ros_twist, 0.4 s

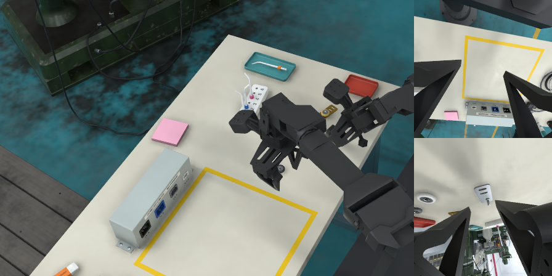R 360 76 39, 62 -9 -78, 11 99 -2, 39. L 322 357 199, -5 1 -100, 2 100 1, 66. Camera -187 1077 1352, 46 -47 -75, -80 -59 -13

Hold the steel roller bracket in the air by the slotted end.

right_twist: {linear: {x: 0.006, y: 0.003, z: -0.006}, angular: {x: 0.00, y: -0.04, z: 0.00}}
right_gripper: {position: 0.039}
left_twist: {linear: {x: 0.000, y: 0.000, z: 0.000}, angular: {x: 0.00, y: 0.00, z: 0.00}}
left_gripper: {position: 0.066}
